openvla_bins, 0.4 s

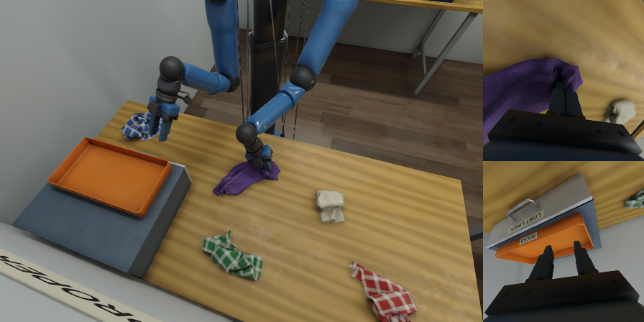R -288 -92 818, -34 85 41, 80 49 -35, 40. L 107 26 994, 41 54 74, 90 -8 -44, 6. Base. Camera 885, -4 -54 -84

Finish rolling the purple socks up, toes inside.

128 128 128 128 128 128 109 126 127 127 129 125 130 126 128 128 128
